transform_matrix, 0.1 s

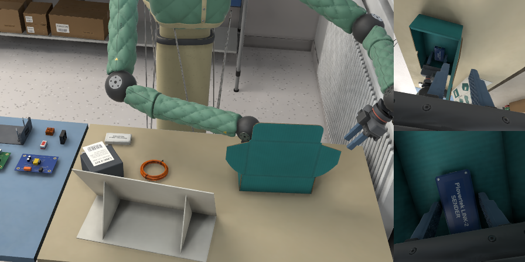R 746 215 869, 2 26 -97, 100 -10 -1, 63. L 864 470 1107, -8 -50 -86, 99 -10 -3, 34. Base. Camera 2065 -173 2147, -77 9 -63, 9 100 4
right matrix: 0.098 0.995 0.021 0.746 0.960 -0.100 0.261 0.215 0.261 -0.005 -0.965 0.869; gripper: 0.063
left matrix: 0.076 0.994 -0.078 0.864 0.862 -0.105 -0.496 0.470 -0.501 -0.029 -0.865 1.107; gripper: 0.034
base: 0.000 0.000 0.000

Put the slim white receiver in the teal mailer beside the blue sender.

right matrix: 0.097 0.995 0.021 0.745 0.960 -0.100 0.261 0.215 0.261 -0.005 -0.965 0.882
left matrix: 0.077 0.994 -0.077 0.864 0.862 -0.105 -0.496 0.470 -0.501 -0.028 -0.865 1.107
base: 0.000 0.000 -0.001
